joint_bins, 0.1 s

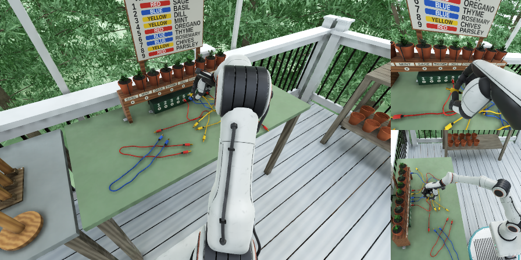R joints 39 30 86 45 42 -53, 721 -332 169, 28 36 -89, 88 -46 9, 0, tips 25 52 154, 26 79 156, 9 64 89, -14 61 79, -31 60 72. Torso joints 471. Base. Head -33 44. Camera 11 110 721, 61 -39 -69, -54 -84 0

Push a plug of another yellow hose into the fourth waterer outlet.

122 129 128 123 112 151 1 128 128 128 128 128 128 128 128 128 128 128 128 128 128 128 128 128 128 128 128 128
